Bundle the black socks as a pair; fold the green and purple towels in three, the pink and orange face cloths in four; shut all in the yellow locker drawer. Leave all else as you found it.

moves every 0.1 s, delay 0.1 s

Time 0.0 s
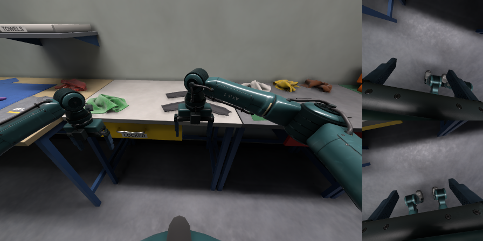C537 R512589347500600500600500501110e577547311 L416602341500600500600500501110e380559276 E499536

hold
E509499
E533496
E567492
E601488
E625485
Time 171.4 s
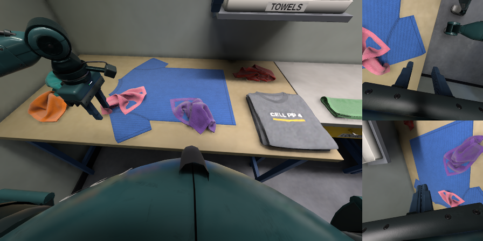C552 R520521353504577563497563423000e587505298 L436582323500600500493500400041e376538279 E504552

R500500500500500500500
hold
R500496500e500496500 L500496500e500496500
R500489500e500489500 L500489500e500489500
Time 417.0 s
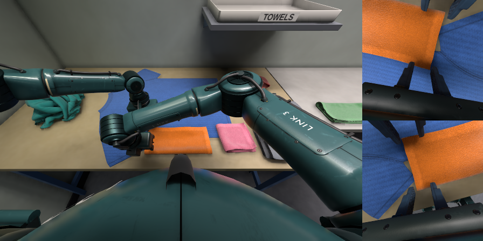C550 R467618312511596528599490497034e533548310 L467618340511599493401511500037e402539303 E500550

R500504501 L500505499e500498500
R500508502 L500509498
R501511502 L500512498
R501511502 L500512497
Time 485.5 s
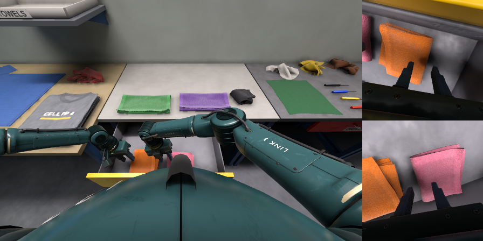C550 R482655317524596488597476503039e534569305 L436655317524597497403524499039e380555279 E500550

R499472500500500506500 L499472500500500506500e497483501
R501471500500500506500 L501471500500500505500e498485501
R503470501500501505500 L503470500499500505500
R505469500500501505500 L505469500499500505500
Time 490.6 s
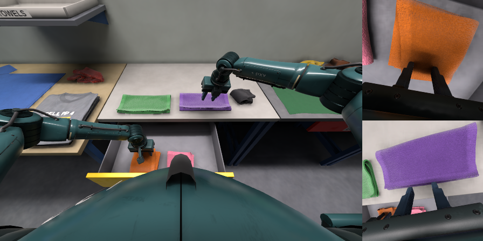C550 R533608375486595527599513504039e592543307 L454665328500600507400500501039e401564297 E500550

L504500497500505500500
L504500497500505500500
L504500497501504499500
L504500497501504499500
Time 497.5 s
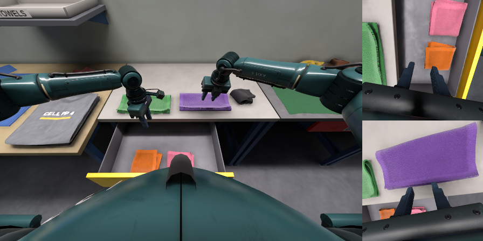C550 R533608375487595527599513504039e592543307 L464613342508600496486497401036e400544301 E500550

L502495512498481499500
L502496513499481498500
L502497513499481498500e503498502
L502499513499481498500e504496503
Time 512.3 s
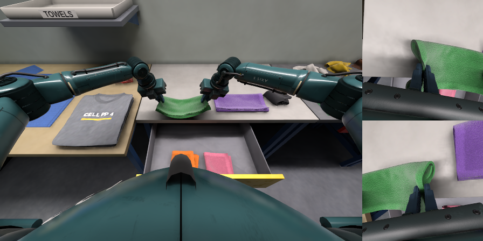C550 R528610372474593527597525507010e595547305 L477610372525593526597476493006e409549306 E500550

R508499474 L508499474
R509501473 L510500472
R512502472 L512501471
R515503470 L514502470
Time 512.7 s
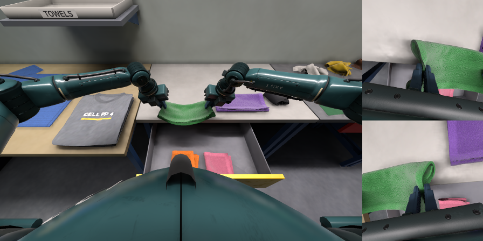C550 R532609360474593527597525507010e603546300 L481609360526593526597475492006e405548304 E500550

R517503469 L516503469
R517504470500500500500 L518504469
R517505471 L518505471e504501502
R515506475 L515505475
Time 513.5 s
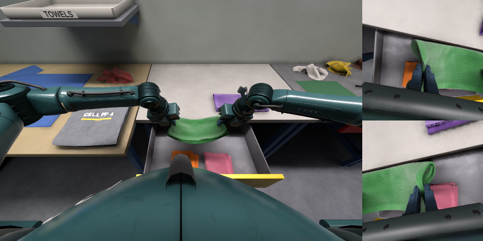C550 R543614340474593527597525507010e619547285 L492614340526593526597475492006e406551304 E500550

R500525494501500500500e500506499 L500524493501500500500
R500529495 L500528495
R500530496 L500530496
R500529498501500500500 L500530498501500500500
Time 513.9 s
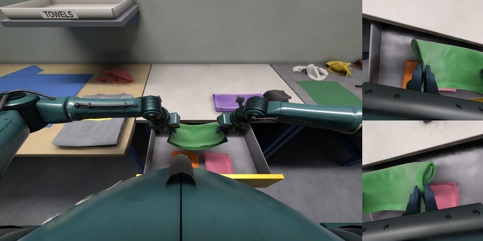C550 R543625337474593528597525507010e619550284 L492624337526593527597475492006e407556303 E500550

R500527500 L500527500e503512498
R500525502 L500525502e504510499
R500523504501500500500 L500523504501500499500e505510499
R500521506 L500521505
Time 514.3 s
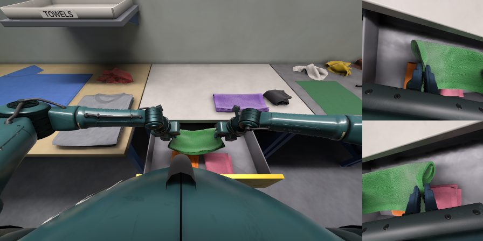C550 R543635337474592529597525508010e617555285 L492635337526592528597475492006e408562302 E500550

R500520507501500500500 L499520506501500500500
R500517508 L499516509
R500513510501500501500 L500513510501500500500
R500510513 L501510513
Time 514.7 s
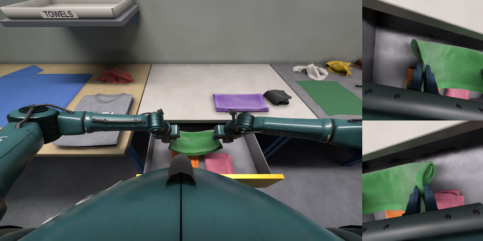C550 R543643340474592530597524508010e614559287 L492643340526592529597475492006e410566302 E500550

R500509515501500500500 L500509515
R500508516 L500508516501500499500
R500508516501500500500 L500508516
R500508513 L500509513501500500500
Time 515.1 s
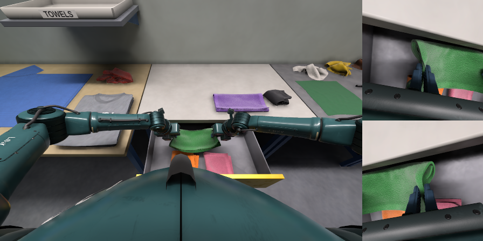C550 R543647347474591531597525508010e611561289 L492647346526592530596475491006e413568302 E500550

R500509509501500500500 L500509510
R500510507 L500510506
R500511505500500499500 L500510505500499501500
R500511504500501499500 L500512504
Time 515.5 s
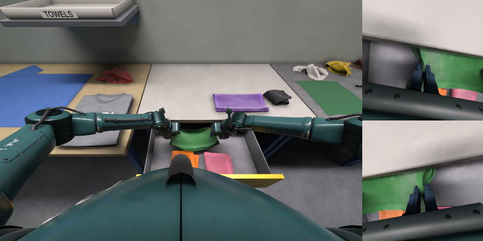C550 R543651351474591532597524509010e608563291 L492651350526592531597476491006e416569303 E500550

R500510502 L500511502e507502502
R501507501500500499500 L500507501e503500501
L500501501501500500500
hold
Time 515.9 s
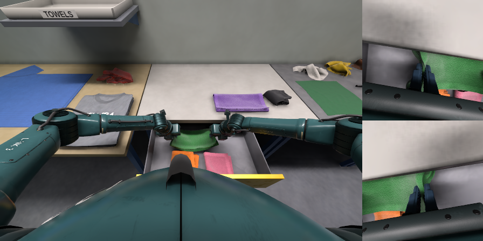C550 R543655351476592532597523508010e606565292 L492654351525592531597477492006e418571303 E500550

hold
hold
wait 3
R501503501 L499503500
R501506501 L498507501500500501500
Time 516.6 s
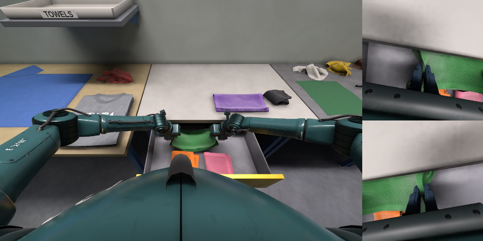C550 R543655352476592532597523508010e606565292 L492654351525592532597477492006e418571303 E500550

R501507500500501499500 L497509501
R501507500 L498508501500500501500
R502507501 L498508500
R502508501 L499508500500500501500
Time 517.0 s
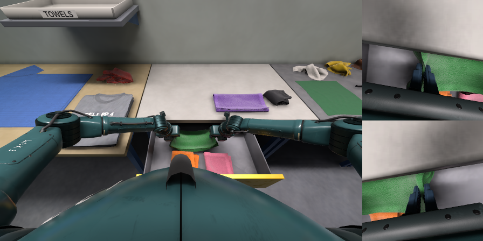C550 R544658352477592532597522507010e605567293 L491658352523592531597478492006e419572303 E500550

R502508500500500499500 L498509500500499501500
R502508499500501499500 L498508500500499501500
R502508500500501498500 L498508500500499501500
R501508500 L498508500500500502500
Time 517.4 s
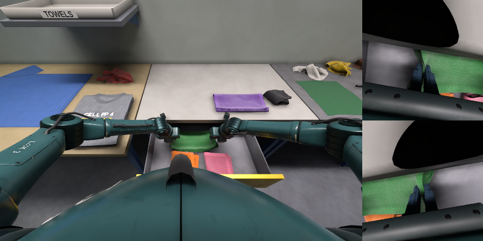C550 R545661352478592532598521506010e604568293 L490661352522592532598480493006e421574302 E500550

R501508500500500498500 L499509500500500502500
R502508500 L499508500
R501505500500501499500 L499505500500499501500
R500502500
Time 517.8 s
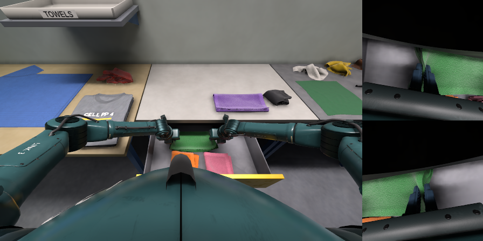C550 R545664352480593532598519506010e602570293 L490665352520593532598482493006e422576302 E500550

hold
hold
R501500500500500499510 L499500501500500500505
R502500500500500499513 L499500501500500501516
R503500500 L497500501
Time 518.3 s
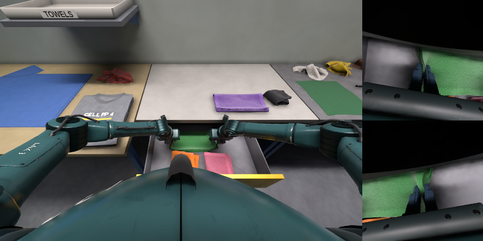C550 R545665352481593532598518505016e602570293 L490665352519593532598482494011e423576302 E500550

R504500500500500499509 L496499500500500501513
R506500499 L495499500
R507500499500500498500 L494500500500500501503
R510500500500500498500 L492500500500499502500
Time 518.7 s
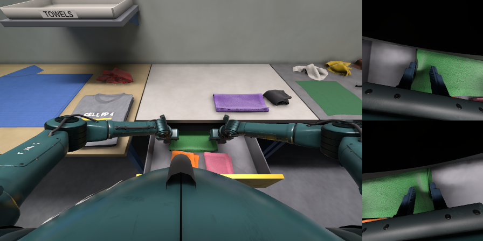C550 R547665352482593532598517506032e602570293 L488665352518593532598484494032e422576302 E500550

R511500500500501497504 L489499500501499503500
R512499500500501497500 L488499500501499503500
R510498500500501497500 L488498500500499503503e495494501
R507495499 L492495500
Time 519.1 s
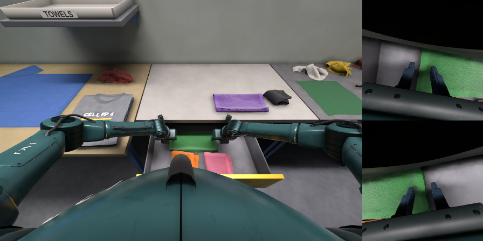C550 R551665352486594533599513505036e604569292 L484664352514593533599487495034e420575302 E500550

R503490498499501498500 L497490498499500501500
R502482497 L499483496499500501500
R500475496499500499500 L500475496499499501500
R500473495 L500473495499499501500
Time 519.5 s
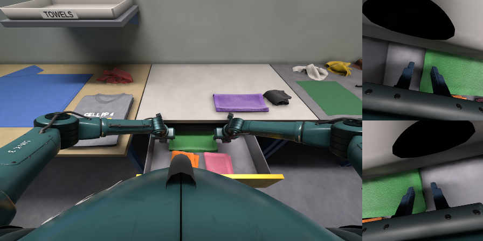C550 R553660351489594532599510504036e606567292 L482660351512594532599489496037e418572302 E500550

R500472495499500500500 L501472494498500501500
R500472493498500500500 L500472493e491483504
R499471492e510482497 L500471492499500499500e490482504
R499470490498500501500 L501471490498500499500
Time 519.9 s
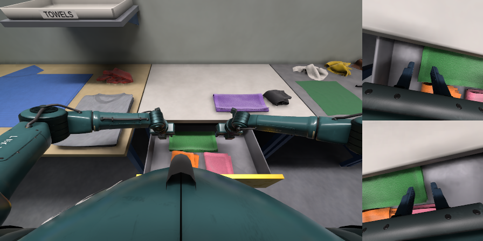C550 R553649349489595530599510504036e610561290 L482649349511595530599490496037e414566303 E500550

R498469489 L501469489
R499468488498500501500 L502467488498501500500
R499469488 L501469488
R499480492 L501480492499500499500
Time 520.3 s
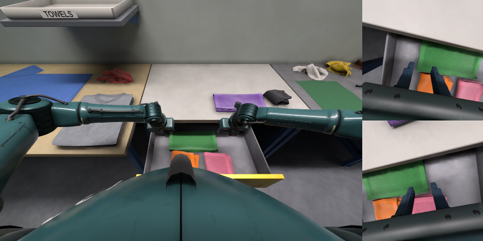C550 R553636344488595528599511503036e615554288 L482636344512595528599489496037e409559304 E500550

R499493497
hold
hold
L500500500
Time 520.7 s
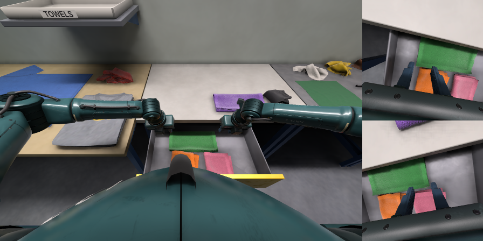C550 R552631342488595528599511503036e617551286 L482631342512595527599488496037e407557303 E500550

hold
R498492502 L498492502
R493477504500499501500 L494477504
R488466507 L492466507501500499500
R487465510501500501500 L491465509e489480498
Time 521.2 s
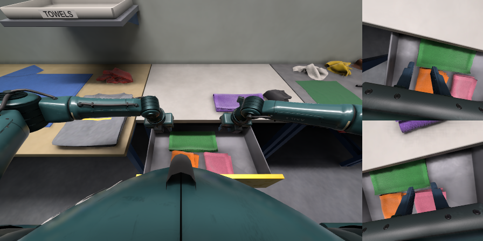C551 R551627343488595528599512504036e617550287 L481627343512595527599488496037e406555303 E500550

R487471512501500501500 L491471512501501499500e493482499
R488479514 L492479513
R488486516500500501500 L492486515501500500500
R487490519501500501500 L492491518501500500500
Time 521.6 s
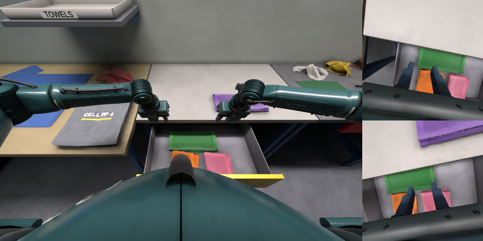C550 R546615348486595529599513504036e614546290 L478615348514595529599487495037e402548303 E500550

R488493521 L491493522
R488495524 L491495524501500499500
R488496527501500501500 L492496527
R488496530 L492497530501500500500
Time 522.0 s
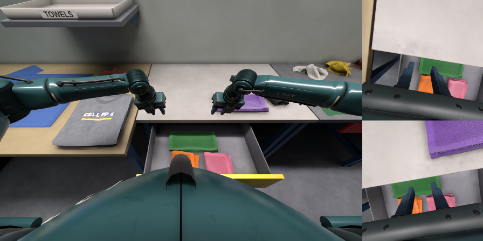C550 R541611356486595529599514504036e608545296 L474611356514594530599486495037e402547303 E500550

R488497533 L492496533501500500500
R487498536501500500500 L492497536e512498507
R487498538502499500500 L492498538501500499500e514497508
R488499540 L492499541502500499500
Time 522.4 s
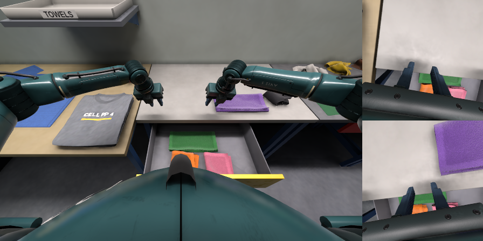C550 R536610370485594530599514505036e599546303 L471610370515594530599486495037e406547305 E500550

R491499532501500501500 L493500532
R495500516 L497500517
hold
hold
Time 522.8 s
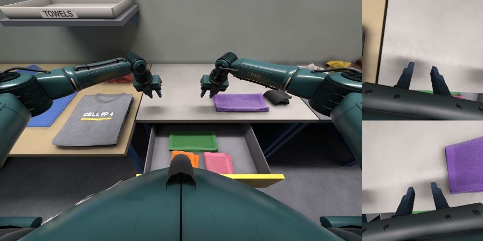C551 R532609382484594531599515505036e589547308 L468609382516594532599485495037e412547308 E500550

hold
B500499500
B500496500
R501500500 B500492500
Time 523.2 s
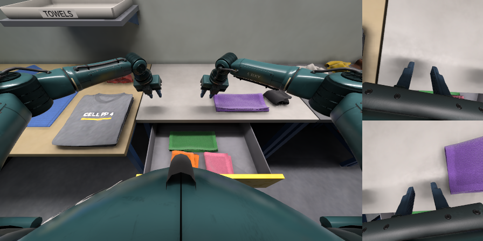C550 R532609382484593532599515505036e589547308 L469609382516593532599485495037e412547308 E500550

B500488500
B500485500
B500481500
B500477499
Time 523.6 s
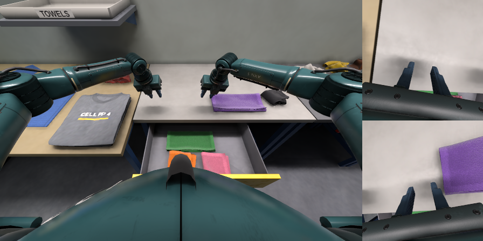C550 R532609382484593532599515505036e589547308 L469609382516593532599485495037e412547308 E500550

B501474499
B501471499
B500468500
B500466500
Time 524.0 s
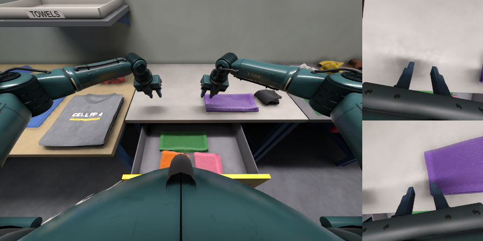C550 R532609382484593532599515505036e589547308 L469609382515593532599485495037e412547308 E500550

B500464500
B501462499
B500461499
B500461499
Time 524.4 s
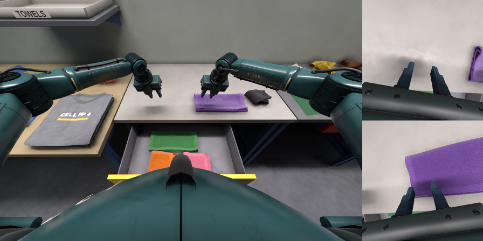C550 R532609382484593532599515505036e589547308 L469609382515593532599485495037e412547308 E500550

B500460500
B501459500
B501459499
B501461499
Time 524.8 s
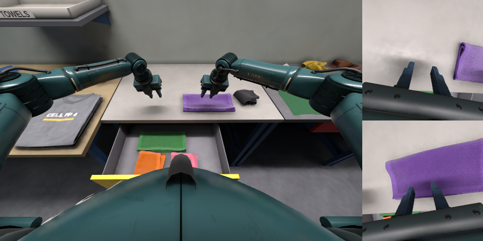C550 R532609382484593532599515505036e589547308 L469609382515593532599485495037e412547308 E500550

B500463499
B500464500
B500466500
B500468500
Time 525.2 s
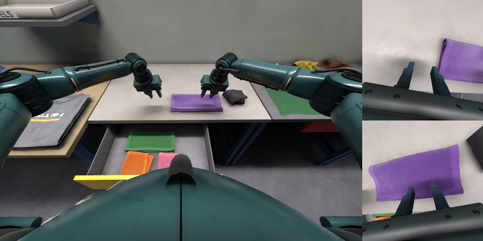C550 R532609382484593532599515505036e589547308 L469609382515593532599485495037e412547308 E500550

B500471499
B500474499
B501477499
B501481500
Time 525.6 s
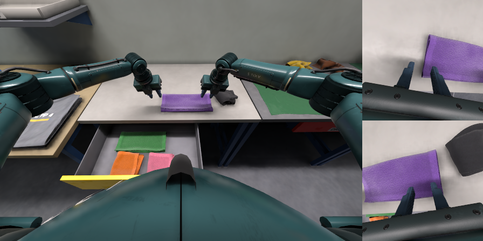C550 R532609382484593532599515505036e589547308 L468609382515593532599485495037e412547308 E500550

B500484500
B500488500
B500492500
hold
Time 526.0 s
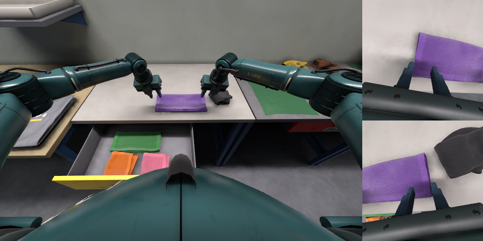C550 R532609382484593532599515505036e589547308 L468609382515593532599485495037e412547308 E500550

hold
hold
hold
hold
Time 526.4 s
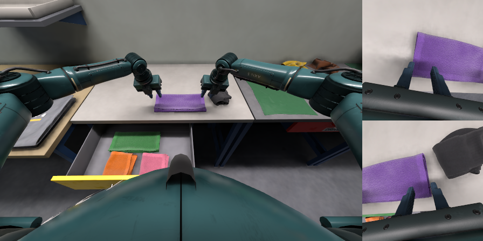C550 R532609382484593532599515505036e589547308 L469609382515593532599485495037e412547308 E500550

R498508507 L498508507
R496516514499500500500 L497516513499500500500
R495521516 L497521515
R497518513 L498519512499499500500
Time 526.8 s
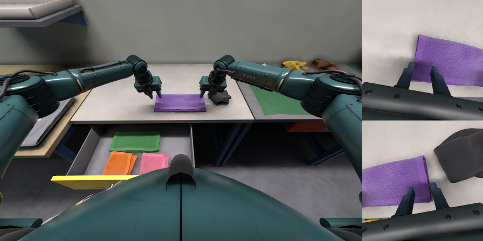C550 R531614386484594531599515505036e586549309 L468613386515594531599485495037e414549308 E500550

R498516507 L498516506
R499514503500500500500 L500514502
R500514500 L499513501500500500500
R501512500 L500512500
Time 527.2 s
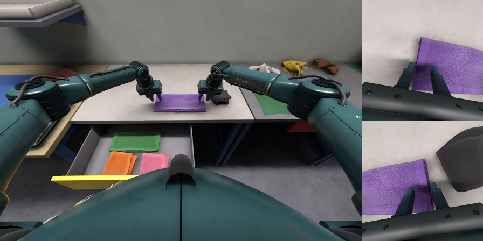C550 R530620389484594531599515505036e580553310 L467620388515594531599485496037e418553309 E500550

R500511500 L500511500
R499509500 L500510500
R500506500 L500505500
hold
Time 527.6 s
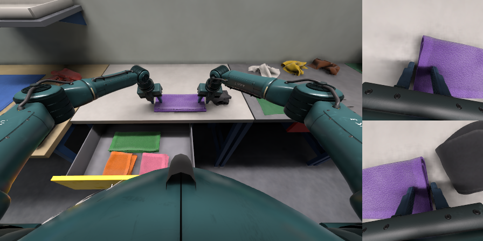C550 R530624388484594531599515505036e579555310 L467624388515594531599485496037e420555309 E500550

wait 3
R500500500
R500501500 L500501501
R499503501 L500503501
R499504501 L501504501
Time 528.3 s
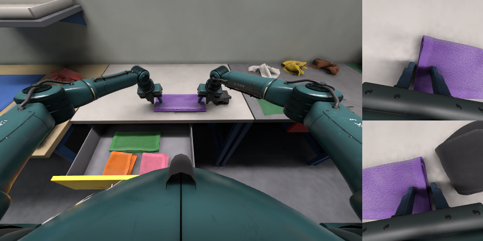C550 R530625389484594531599515505036e579555310 L467625388515594531599485496037e420556309 E500550

R499504501 L501504501
R500504501 L501504501
R500504502 L500504501
R500504502 L500504501
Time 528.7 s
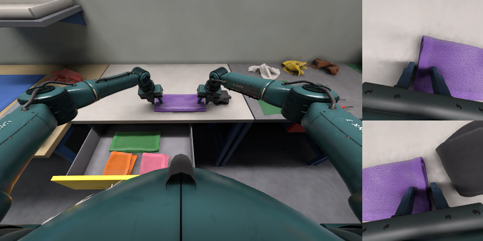C550 R530626389484594531599515505036e578556311 L468626389515594531599485496037e421556310 E500550

L501504501
hold
L500503501
R500504500
hold
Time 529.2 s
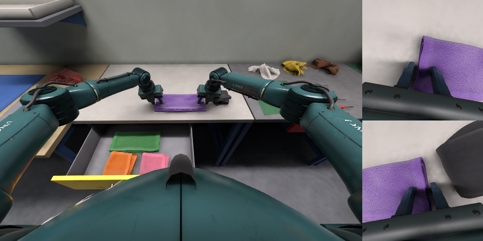C550 R530626390484594531599515505036e577556311 L468627389516594531599485496037e421557310 E500550

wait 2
R500504500499500499500 L500504501
hold
R499504501
hold
